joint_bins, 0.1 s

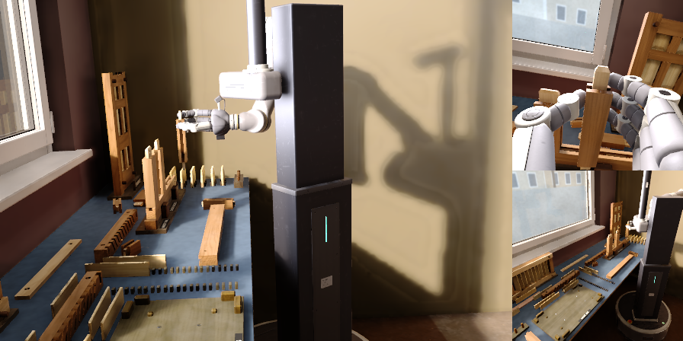R joints 49 79 22 133 -69 -77 76, 441 169 313, 52 85 0, 85 -52 12, 27, tips 0 -26 176, 30 21 178, 0 24 179, -30 21 178. Torso joints 980. Base. Camera -1291 976 529, 82 -53 -21, -55 -83 -4

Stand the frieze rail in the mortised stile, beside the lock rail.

128 128 128 128 128 128 128 21 128 128 128 128 128 128 128 128 128 128 128 128 128 137 128 128
